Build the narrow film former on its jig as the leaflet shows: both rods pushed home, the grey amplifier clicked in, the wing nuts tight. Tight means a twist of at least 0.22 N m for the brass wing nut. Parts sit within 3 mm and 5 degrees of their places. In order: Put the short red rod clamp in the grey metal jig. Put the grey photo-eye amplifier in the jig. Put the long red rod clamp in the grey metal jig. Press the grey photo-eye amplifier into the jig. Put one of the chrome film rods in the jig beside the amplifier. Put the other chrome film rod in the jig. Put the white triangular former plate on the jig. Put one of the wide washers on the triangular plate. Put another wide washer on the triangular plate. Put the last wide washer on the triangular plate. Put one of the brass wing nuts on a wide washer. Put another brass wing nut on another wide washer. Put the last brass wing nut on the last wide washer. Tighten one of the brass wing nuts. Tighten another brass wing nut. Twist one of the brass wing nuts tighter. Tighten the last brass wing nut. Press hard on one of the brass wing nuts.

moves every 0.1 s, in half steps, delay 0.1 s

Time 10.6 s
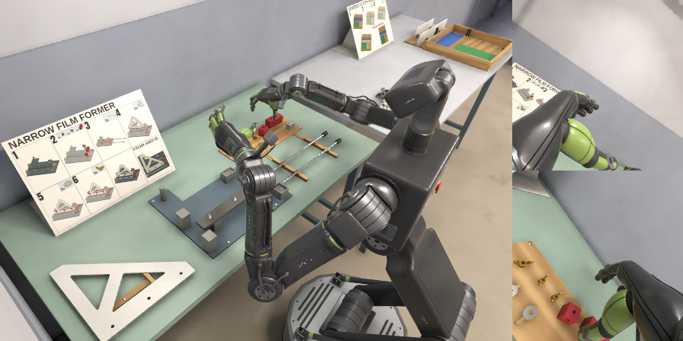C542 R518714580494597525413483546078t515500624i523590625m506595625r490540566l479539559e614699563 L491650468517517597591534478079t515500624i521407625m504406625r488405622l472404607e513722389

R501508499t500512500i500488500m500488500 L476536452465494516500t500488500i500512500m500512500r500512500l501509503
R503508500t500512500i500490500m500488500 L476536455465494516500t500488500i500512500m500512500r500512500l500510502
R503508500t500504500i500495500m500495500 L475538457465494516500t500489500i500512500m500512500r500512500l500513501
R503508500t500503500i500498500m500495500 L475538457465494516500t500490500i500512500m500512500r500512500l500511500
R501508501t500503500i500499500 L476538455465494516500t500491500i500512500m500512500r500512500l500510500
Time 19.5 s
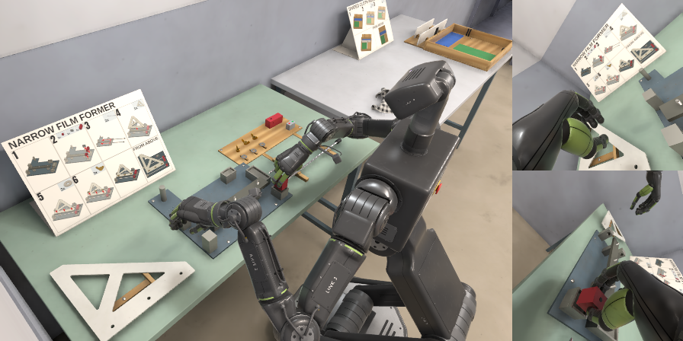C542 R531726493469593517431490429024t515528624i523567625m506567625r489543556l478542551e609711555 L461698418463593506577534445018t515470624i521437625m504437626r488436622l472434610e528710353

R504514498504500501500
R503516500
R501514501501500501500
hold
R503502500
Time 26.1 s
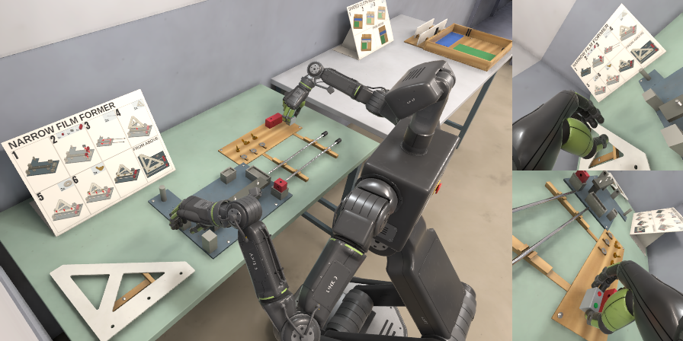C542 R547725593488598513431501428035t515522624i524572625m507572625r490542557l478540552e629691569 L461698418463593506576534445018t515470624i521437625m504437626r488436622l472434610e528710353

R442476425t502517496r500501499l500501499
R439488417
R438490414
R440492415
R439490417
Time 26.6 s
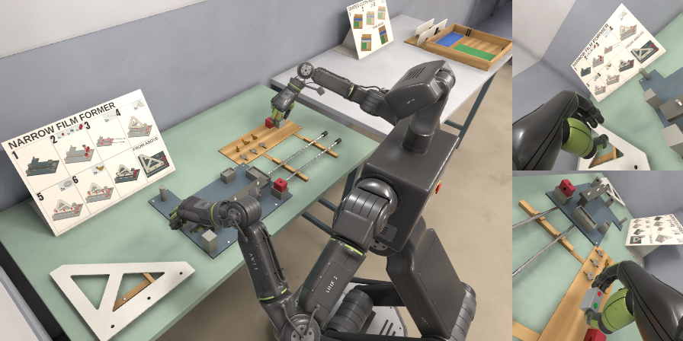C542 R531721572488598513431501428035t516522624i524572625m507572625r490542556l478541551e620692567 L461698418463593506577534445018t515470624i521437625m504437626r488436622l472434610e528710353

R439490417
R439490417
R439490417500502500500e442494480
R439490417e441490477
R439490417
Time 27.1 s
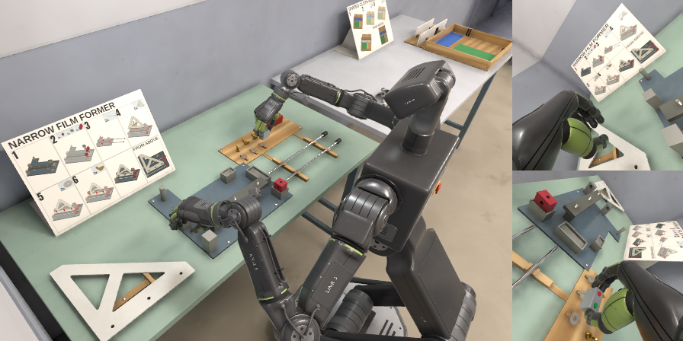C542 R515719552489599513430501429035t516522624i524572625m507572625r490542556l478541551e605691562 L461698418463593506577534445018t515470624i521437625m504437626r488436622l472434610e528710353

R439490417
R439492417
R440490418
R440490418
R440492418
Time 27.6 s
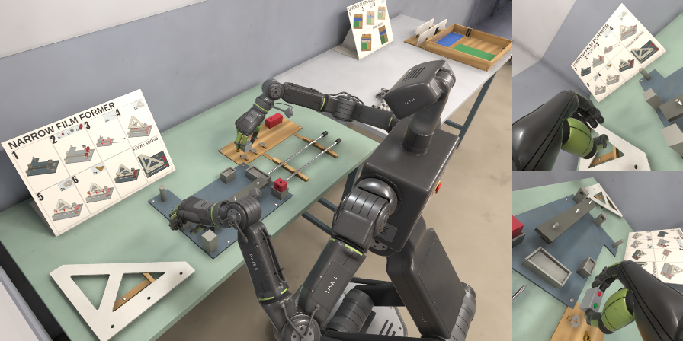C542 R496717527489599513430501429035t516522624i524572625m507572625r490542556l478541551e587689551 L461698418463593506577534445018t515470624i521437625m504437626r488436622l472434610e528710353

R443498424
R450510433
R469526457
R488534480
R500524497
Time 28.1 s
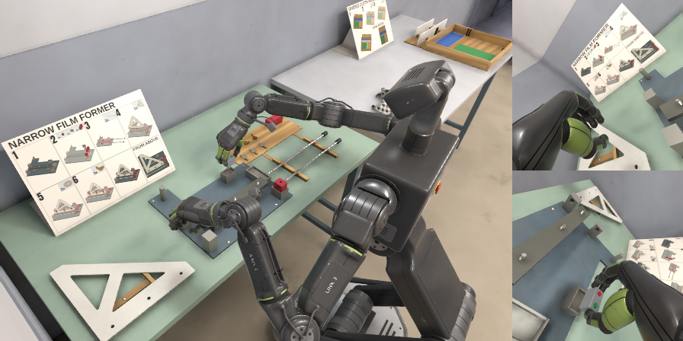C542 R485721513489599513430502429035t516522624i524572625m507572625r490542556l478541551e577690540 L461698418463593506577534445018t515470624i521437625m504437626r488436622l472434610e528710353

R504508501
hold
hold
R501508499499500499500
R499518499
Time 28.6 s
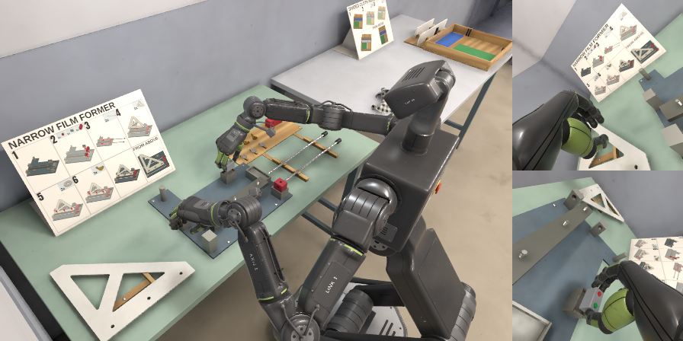C542 R485724513488598513430501429035t516522624i524572625m507572625r490542556l478541551e577691540 L461698418463593506576534445018t515470624i521437625m504437626r488436622l472434610e528710353

R499520499500498497500e496500493
R501516501
R501512501500500500500
R503512500
R503506500
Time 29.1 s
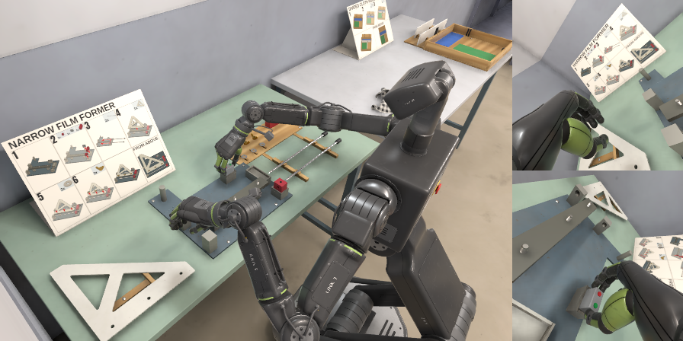C542 R484728513490599512430502428035t516522624i524572625m507571625r490542556l478541551e577692539 L461698418463593506576534445018t515470624i521437625m504437626r488436622l472434610e528710353

R503506500
hold
hold
R503514500t501523494i498490498m499491497
R503522500t503535488i498484496m499485494l500500501
R503524500t504538486i498483496m499483494
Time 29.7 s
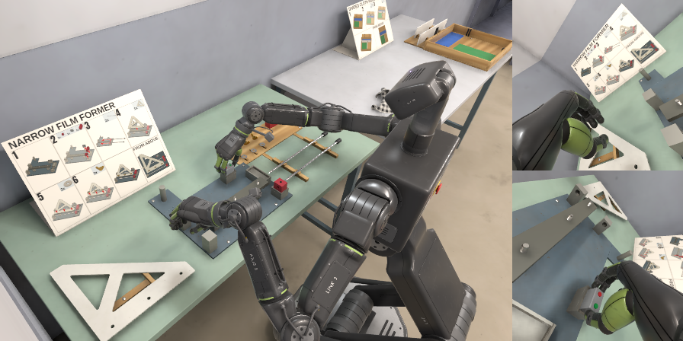C542 R484729513489599512430501428034t515522624i523571625m506571624r490542556l478541551e577692539 L461698418463593506576534445018t515470624i521437625m504437626r488436622l472434610e528710353

R501524501t504539485
R501518501t504538486i498482495l501500500
R501510501
R501500501
R501494501
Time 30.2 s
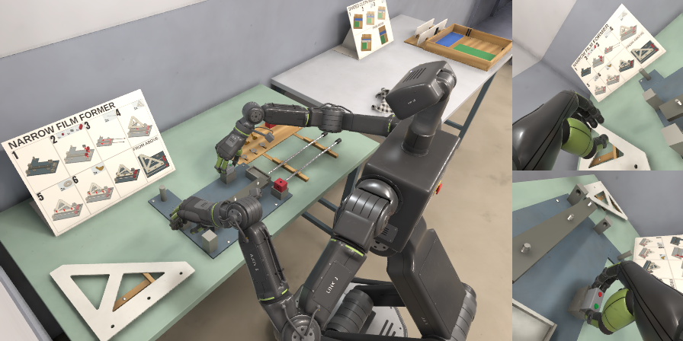C542 R484729513490599513430502428034t515522624i523571625m506571624r490542556l478541551e577692539 L461698418463593506577534445018t515470624i521437625m504437626r488436622l472434610e528710353

R501492501t504535487i499484496m499485495
Rt503534488
Rt503533489i499485496m500486495
Rt502531489
Rt501524494i499489498m500490497
Rt500508498i499496499m499496499
Rt500499500i500501500m499501500
Rt500497500i500503500m499503500
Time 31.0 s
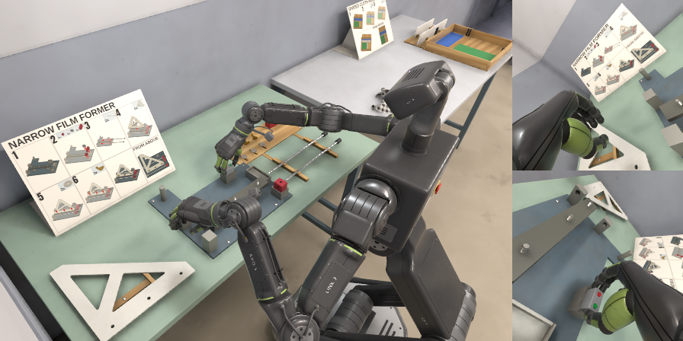C542 R484729513490599512430502428037t516520624i524572625m506572625r490542556l478541551e577692539 L461698418463593506577534445018t515470624i521437625m504437626r488436622l472434610e528710353

Rt500496500i500505500m500505500
Rt499492500i500508500m500509500r500500503l500499501
Rt499494500i500505500m500505500r500499504l500498505
Rt500498500r500498507l500499504
R503494500t500496500i500505500m500505500r500500504l500499503
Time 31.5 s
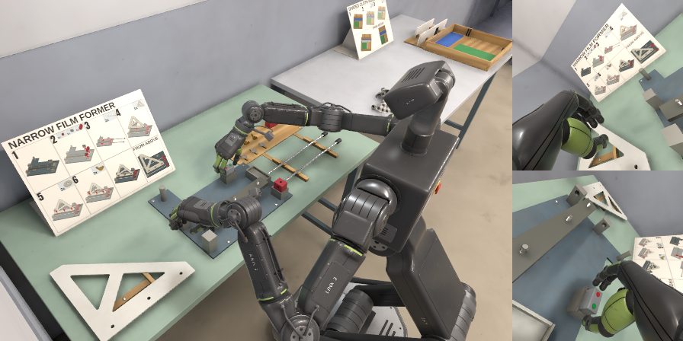C542 R484728513490599512430502428052t515513624i524579625m506580625r490541560l478540555e577692539 L461698418463593506577534445018t515470624i521437625m504437626r488436622l472434610e528710353

R506474506500500503500t500484500i500517500m500517500r500500503l500500502
R512452517499500507500t500480500i500522500m500522500r500500502
R529448545498500514500t500483499l501500502
R547454570498500523500t500492499r500500502
R557466588498500526500r500500502l500500502
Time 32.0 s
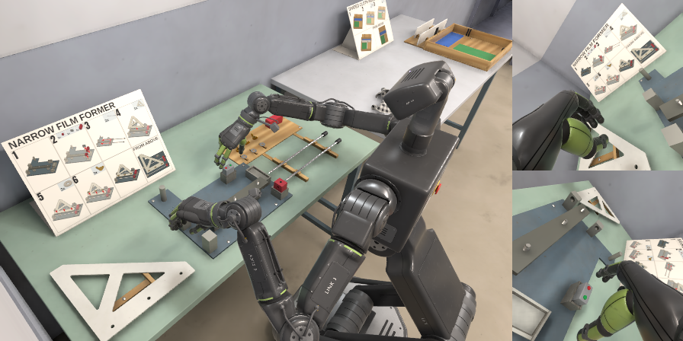C542 R489718521480597511431494428095t515492624i524602625m506602625r490541564l479539558e585692548 L461698418463593506577534445018t515470624i521437625m504437626r488436622l472434610e528710353

R559476592499500524500l500500502e585518562
R556484592502502516500r500499501
R555490593503502508500
R555496591504502501500
R553496592506502497500
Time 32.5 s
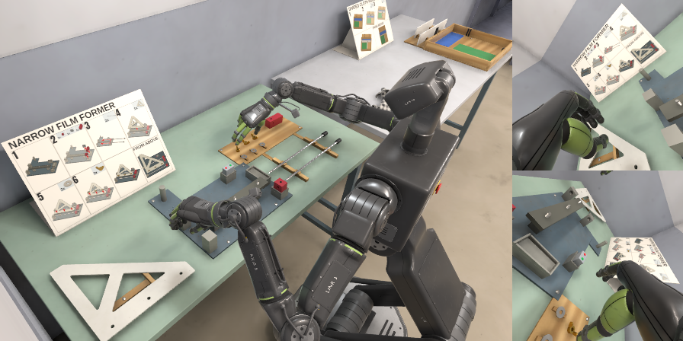C542 R503715546468594514431486429096t515491624i524602625m506602625r490540566l479539560e605695561 L461698418463593506577534445018t515470624i521437625m504437626r488436622l472434610e528710353

R555496593506504497500
R555498593506504497500
R556500592507504496500
R555502591507502496500
R552508588506502497500e533486515
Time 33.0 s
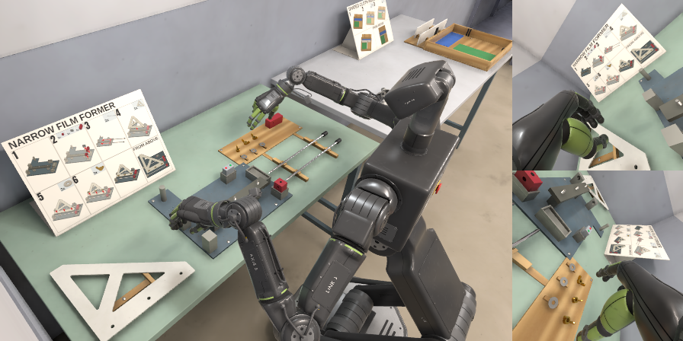C542 R519715573471594520429493430096t515491624i524602625m506602625r490540566l479539560e616693566 L461698418463593506576534445018t515470624i521437625m504437626r488436622l472434610e528710353

R549514585506504497500
R546520579506504497500
R544528575506502497500
R543536571506502497500
R540538565506504497500
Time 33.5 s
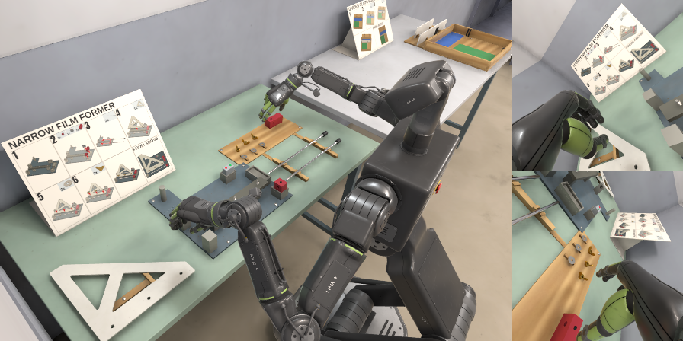C542 R530721592474593525427498432096t515491624i524602625m506602625r490540566l479539560e623692568 L461698418463593506577534445018t515470624i521437625m504437626r488436622l472434610e528710353

R534532554506504497500
R525524540504502498500
R513512521503500500500
R506504506
hold
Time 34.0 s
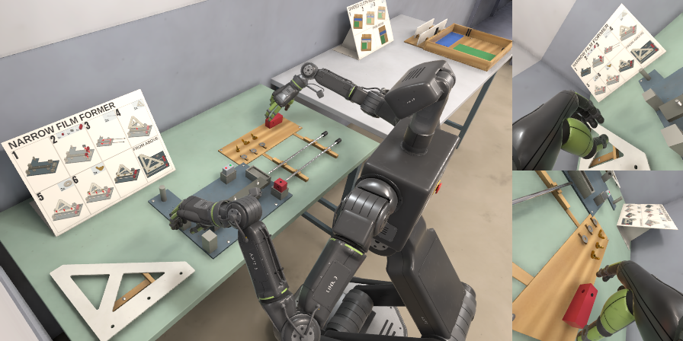C542 R535727602475593528426501433096t515491624i524602625m506602625r490540566l479539560e625693568 L461698418463593506577534445018t515470624i521437625m504437626r488436622l472434610e528710353

hold
R494518506
R490540513
R490544513
R492532509
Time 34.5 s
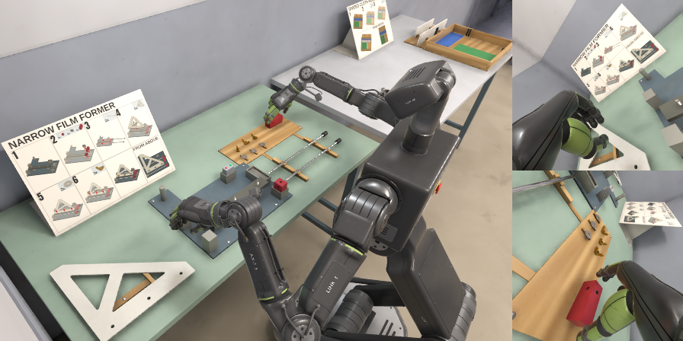C542 R533734604476593528426501433096t515491624i524602625m506602625r490540566l479539560e621695567 L461698418463593506577534445018t515470624i521437625m504437626r488436622l472434610e528710353

R496516504
hold
hold
Rt500507501i500494500m500493501
Rt500514500i500488500m500487500
Rt500513500i500489500m500488500
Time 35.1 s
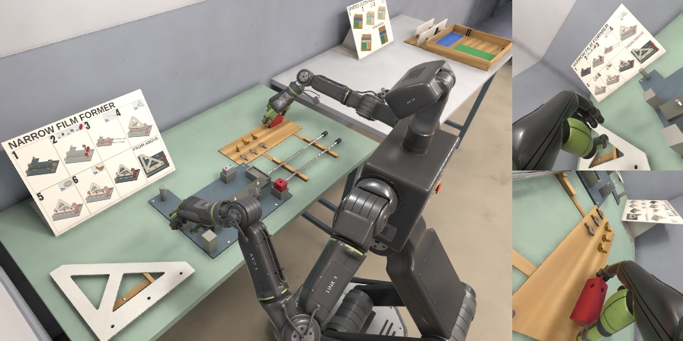C542 R533736604476593528426501433088t515495625i524598626m506598625r490540566l479539560e620695566 L461698418463593506576534445018t515470624i521437625m504437626r488436622l472434610e528710353

Rt500501500i500501500m501500500
Rt500504501i500500501m500499500r500500499l500500499
Rt500512502i499496501m500496500r500500497l500500497
Rt500518501i499491501m500491500l501500497
Rr500500497
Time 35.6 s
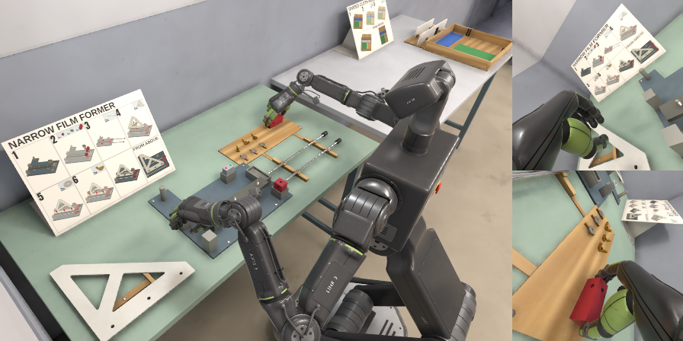C542 R533736604476593528426501433076t515502625i524593626m506593625r490540564l478539558e620695566 L461698418463593506576534445018t515470624i521437625m504437626r488436622l472434610e528710353

Rt501517500i500492500m500491499r500500497l501501498
Rl501500498
Rr500500497l500500498
R503494500r500500497l500500498
R501470499
R501444496500502500500r500501497l500501498
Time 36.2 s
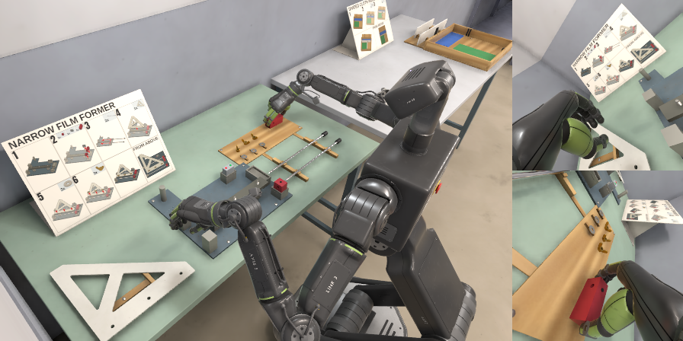C542 R533735604476593528426501433075t516502625i524592626m506592625r491540559l479540554e620695566 L461698418463593506577534445018t515470624i521437625m504437626r488436622l472434610e528710353

R497428477500512500500e520476511
R492432454500522500500e533482512
R487454432500530500500t499517500r499501499l500501499
R484478421500534500500
R482492417499536501500
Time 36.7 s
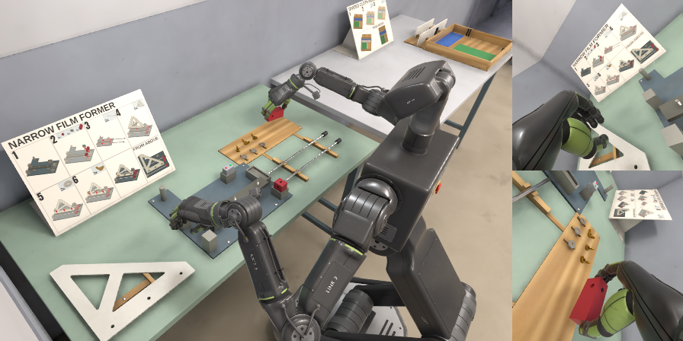C542 R529721590483593534412502453075t515502625i524593626m506592625r490541557l478542551e627692569 L461698418463593506576534445018t515470624i521437625m504437626r488436622l472434610e528710353

R481492418499538501500r500502499
R482492417499538501500
R481490416500538500500
R481492416500538500500
R481490418499538501500
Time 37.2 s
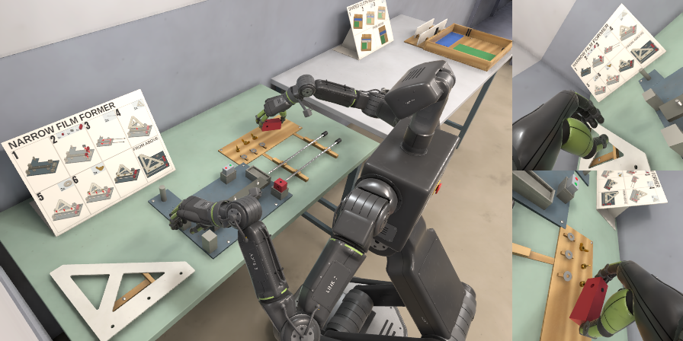C542 R524720568495593538401501486075t515502625i524593626m506592625r490543556l478542551e623694567 L461698418463593506577534445018t515470624i521437625m504437626r488436622l472434610e528710353

R482490420499538501500
R481490421500538500500
R482490420500538500500
R482490420500538500500
R482492420500538500500
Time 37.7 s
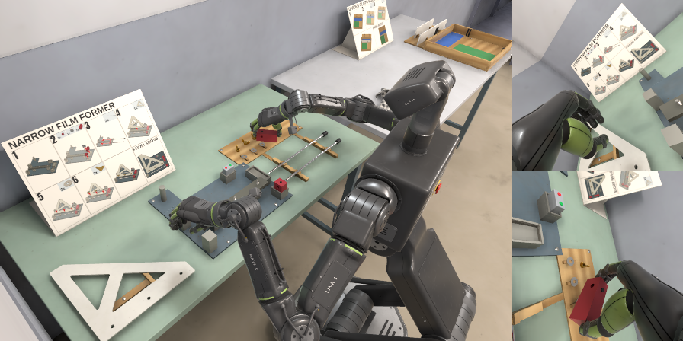C542 R520719548507593537402500517075t515502625i524593626m506592625r490543556l478542551e605697560 L461698418463593506577534445018t515470624i521437625m504437626r488436622l472434610e528710353

R481492421500538500500
R482492420500538500500e415492444
R484490421500538500500e418478444
R484490421500538500500e422466443
R484492421500538497500e425450442
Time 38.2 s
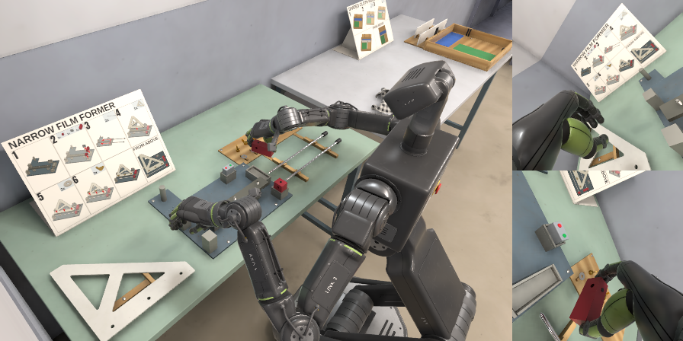C542 R515717527519593532414500551075t515502625i524593626m506592625r490543556l478542551e583693546 L461698418463593506577534445018t515470624i521437625m504437626r488436622l472434610e528710353

R484500424500536497500e432430447
R486510431500532500500e442428448
R490524455500522503500e465452464
R497536480499510501500e484480482
R503526497e494494494
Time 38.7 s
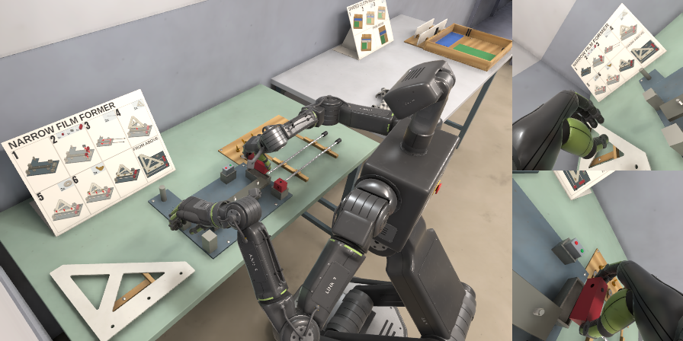C542 R511722512527592527428500570075t515502625i524593626m506592625r490543556l478542551e571680536 L461698418463593506577534445018t515470624i521437625m504437626r488436622l472434610e528710353

hold
hold
R501496499500500500500
hold
hold
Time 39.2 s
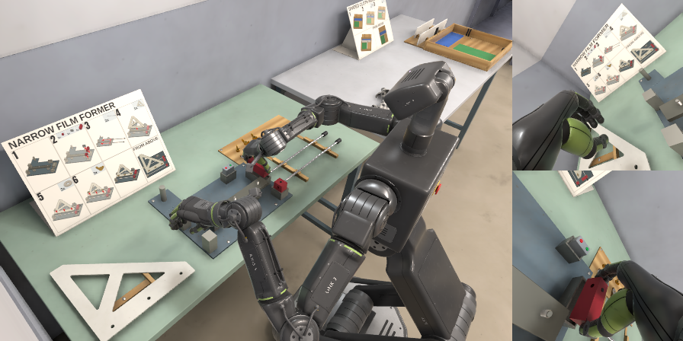C542 R511724512527592527429500570075t515502625i524593626m506592625r490543556l478542551e571680535 L461698418463593506577534445018t515470624i521437625m504437626r488436622l472434610e528710353

R504508501
R504516501e501498501
R503518500e499494499
R503512500e497492497
R504512498e499498499
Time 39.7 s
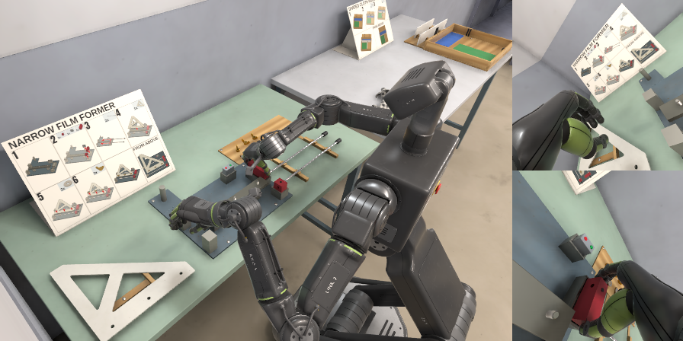C542 R511728512527592527429500570075t515503625i524593626m506592625r490543556l478542551e571680536 L461698418463593506577534445018t515470624i521437625m504437626r488436622l472434610e528710353

R503508500
R503504500
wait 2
R503500500t500512500i499494501m500493500
Rt500504500i500498500m500498500
Rt500499500i500501500m500501500
Rt500497500i500503500m500503500
Rt500496500i500504500m500504500
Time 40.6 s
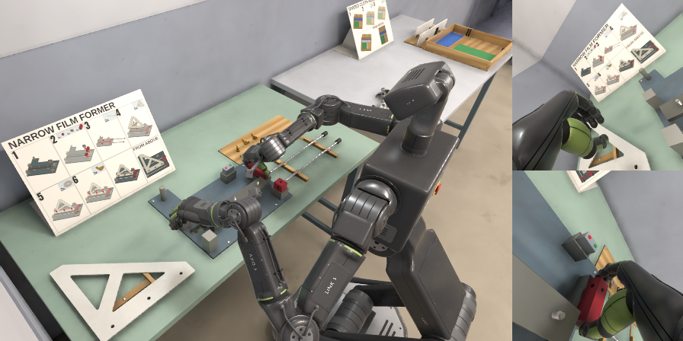C542 R511729512527592527429500570083t515498625i524597626m506596625r490543556l478542551e571680536 L461698418463593506577534445018t515470624i521437625m504437626r488436622l472434610e528710353

hold
Ri500502500m500504500r500498502l500499501
Rt500498500i500502500r500499504l501497503
R501494501t500498500r500497505l500498505
R501472501t500498500r500499506e499478501
R499452501499500501500t500505500i500495500m500493501r500499506l500500505e497450503
R477444503492500509500t500511500i500489500m500487501e496434502
